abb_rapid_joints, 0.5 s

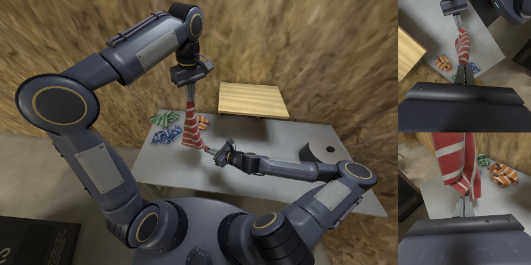R joints 50 73 63 134 34 -26 59, 406 7 180, 43 77 -47, 86 -51 -6, 2. L joints -15 25 23 67 -26 102 78, 452 101 477, 0 0 -100, -69 73 0, 2. Torso joints 585. Base. Head 8 52. Camera 47 10 792, 61 9 -79, 14 -99 0
T_ROB_R: MoveAbsJ [49.9,72.6,63.1,133.7,33.9,-25.8,58.7], vmax, fine, tool0;
T_ROB_R: g_MoveTo 1.9;
T_ROB_L: MoveAbsJ [-14.9,24.8,22.9,66.5,-25.8,101.9,77.5], vmax, fine, tool0;
T_ROB_L: g_MoveTo 1.9;
Set_torso [584.8];
Set_base [0.0,0.0,0.0];
Set_head [8.0,52.0];

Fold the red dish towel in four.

T_ROB_R: MoveAbsJ [45.2,53.9,55.2,129.7,44.7,-6.0,54.4], vmax, fine, tool0;
T_ROB_R: g_MoveTo 0.0;
T_ROB_L: MoveAbsJ [-10.2,24.8,27.8,69.0,-27.8,100.2,56.5], vmax, fine, tool0;
T_ROB_L: g_MoveTo 2.5;
Set_torso [583.7];
Set_base [0.0,-0.1,0.0];
Set_head [7.9,51.9];
